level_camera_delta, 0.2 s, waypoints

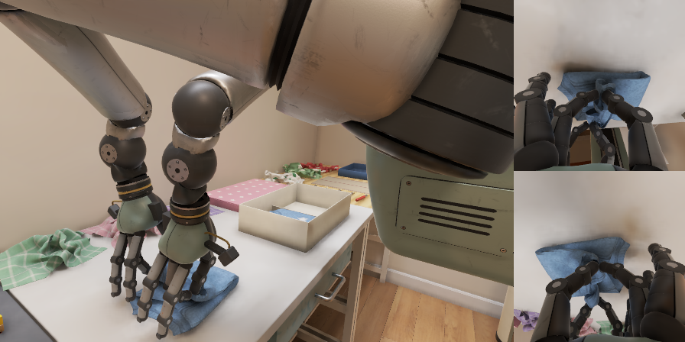R -99 302 441, -3 99 17, -55 12 -83, 0, tips 0 -10 143, 23 78 145, 0 7 143, -23 77 145. L -176 300 510, 26 97 0, 53 -14 84, 1, tips 0 12 145, 23 -78 145, 0 -7 146, -23 -77 145. Base. Camera 352, 1 19 98, 100 -5 0

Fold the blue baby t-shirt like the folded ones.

R497507491493499504500t500511496i500500500m500485493 L498507498497500502499t500485493i500500500m500522489r500500500 B500500500
